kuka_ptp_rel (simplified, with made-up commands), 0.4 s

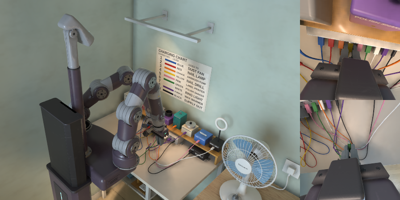R joints -6 7 20 134 0 7 7, 352 -158 125, 22 2 -98, 0 -100 -2, 9. L joints -24 47 7 98 -24 15 47, 501 17 33, 25 0 -97, -1 -100 0, 15. Torso joints 661. Base. Camera -642 -956 1154, 64 57 -51, 69 -73 4

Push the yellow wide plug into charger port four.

R: GRIP(0.0)
L: PTP_REL {A1 0.50, A2 1.52, A3 -1.22, A4 -1.79, A5 2.50, A6 1.28, A7 -3.05}
L: GRIP(0.0)
